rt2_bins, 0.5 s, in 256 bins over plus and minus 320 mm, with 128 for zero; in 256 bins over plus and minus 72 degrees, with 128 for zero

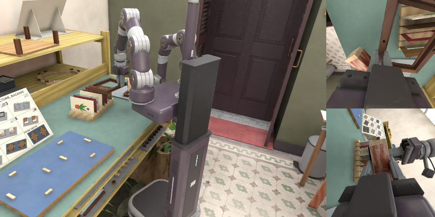R 363 0 179, 18 98 1, 0 -1 100, 50. L 391 70 188, -1 0 -100, 98 19 -1, 15. Base. Camera -788 947 786, 60 -65 -46, -71 -70 6

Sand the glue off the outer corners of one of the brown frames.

0 148 115 128 128 128 128 144 129 128 128 128 128 128 254 128 128 128
